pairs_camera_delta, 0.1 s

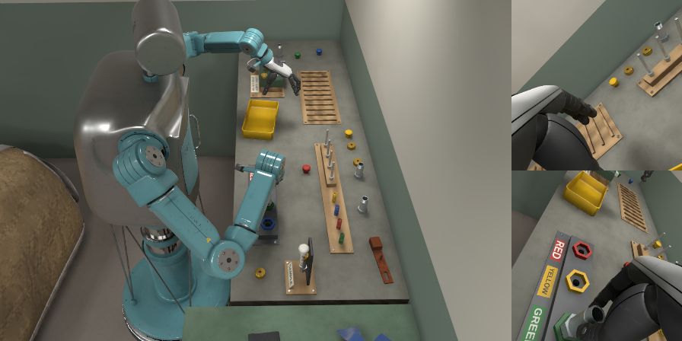R 41 66 1417, -13 75 65, 39 -56 73, 8, tips 16 30 125, 15 62 126, 6 45 62. L 92 -287 1661, 1 71 71, -100 1 0, 96, tips 15 12 123, 21 -106 124, 4 -106 125. Base. Camera 1139, -1 -71 -71

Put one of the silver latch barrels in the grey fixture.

R: position x=+3 y=+2 z=+4 rotation rx=+0.1 ry=-0.2 rz=-0.1 grip=-8 thumb thumb_x=+0 thumb_y=+17 thumb_z=-5 index index_x=+3 index_y=-16 index_z=-5 middle middle_x=+0 middle_y=+0 middle_z=+0 | L: position x=+0 y=+0 z=+0 | base forward=+0 left=+0 turn_left=+0.0
